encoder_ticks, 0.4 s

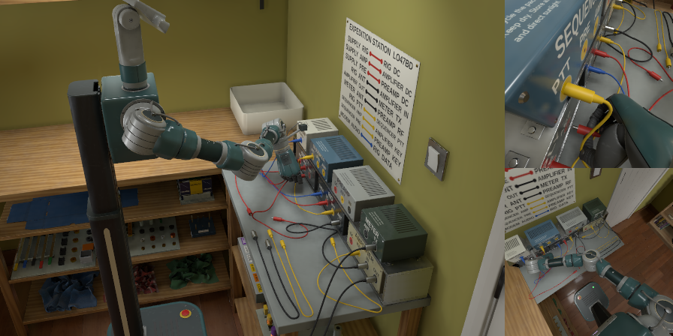R joints 61 -5 -82 58 35 -94 169, 609 115 33, 43 28 -86, -6 -94 -34, 2, tips 17 34 107, 18 56 108, 6 46 62, -11 43 55, -22 42 51. Torso joints 733. Base. Camera 72 -1411 1031, 19 84 -51, 97 -23 -1
2746,1988,1119,2713,2441,980,3973,2,17,34,107,18,56,108,6,46,62,-11,43,55,-22,42,51,733,0,0,2048

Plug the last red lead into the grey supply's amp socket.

2751,1975,1124,2678,2442,993,3959,0,18,45,100,20,45,102,6,46,63,-10,44,55,-21,42,51,733,0,0,2048
